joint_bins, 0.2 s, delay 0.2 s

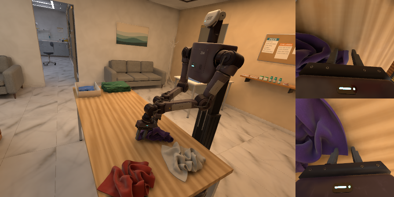R joints -1 -3 -32 83 14 -79 19, 410 -11 814, 7 6 -100, -1 -100 -6, 40. L joints 15 -6 -13 66 23 -67 93, 567 141 829, 25 5 -97, 95 20 26, 43. Torso joints 879. Base. Camera 829 887 1423, -33 -87 -36, -94 31 11

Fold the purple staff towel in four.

130 127 125 126 129 127 129 35 128 128 128 128 128 128 128 36 128 128 128 128
